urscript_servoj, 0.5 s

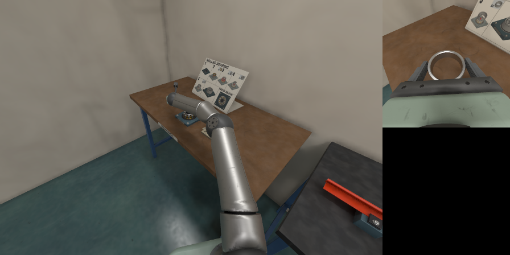R joints 11 66 50 52 -103 37 -110, 918 76 89, 86 -12 -49, -14 -99 0, 92. Torso joints 430. Base. Head -10 40. Camera 17 135 591, 75 -13 -64, -18 -98 0
servoj([0.1864, 1.1539, 0.8718, 0.9123, -1.7977, 0.6514, -1.9147])
rq_move(42)
set_torso([0.430])
set_base([0.000, 0.000, 0.0000])
set_head([-0.1764, 0.6995])

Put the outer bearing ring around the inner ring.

servoj([0.4598, 0.9070, 0.8882, 1.4877, -2.0571, 0.6385, -1.4876])
rq_move(66)
set_base([0.000, 0.000, 0.0004])
